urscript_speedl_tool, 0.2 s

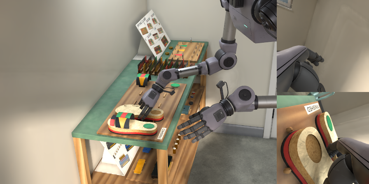R -30 977 1630, -52 84 17, -31 0 -95, 85, tips 8 -7 123, 24 90 125, 5 95 124, -12 43 56, -28 40 51. L 134 713 1104, -80 53 28, 41 14 90, 96, tips 15 12 123, 26 -105 124, 5 -106 125, -16 -106 122, -40 -102 103. Base. Camera 1010, -3 46 89, 100 6 0

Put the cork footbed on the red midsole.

speedl(in_tool([-0.042, -0.003, -0.119, 0.00, 0.00, 0.00]), a=5) # right
rq_move(0) # right
set_thumb([0.020, -0.038, -0.009]) # right
set_index([0.006, 0.067, 0.000]) # right
set_middle([0.000, 0.047, 0.005]) # right
set_ring([-0.001, -0.006, 0.021]) # right
set_little([-0.002, -0.003, 0.018]) # right
speedl(in_tool([0.000, 0.000, 0.000, 0.00, 0.00, 0.00]), a=5) # left
rq_move(0) # left
set_thumb([0.000, 0.000, 0.000]) # left
set_index([0.000, 0.000, 0.000]) # left
set_middle([0.000, 0.000, 0.000]) # left
set_ring([0.000, 0.000, 0.000]) # left
set_little([0.000, 0.000, 0.000]) # left
set_base([0.000, 0.000, 0.00])
